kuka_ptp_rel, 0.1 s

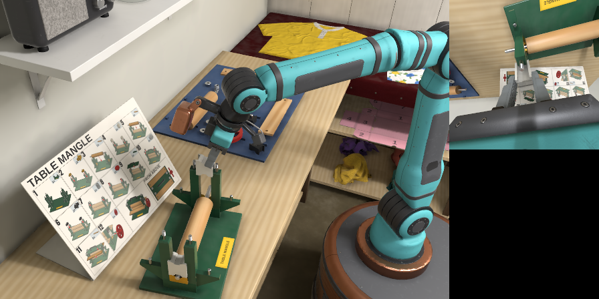R joints -37 0 97 -11 66 34, 616 371 217, 34 4 -94, -11 99 0, 29. Base. Camera 299 1205 934, 25 -75 -61, -94 -33 1

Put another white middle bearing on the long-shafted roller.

PTP_REL {A1 -0.46, A2 -0.68, A3 2.04, A4 -1.94, A5 -3.33, A6 1.63}
GRIP(26.6)
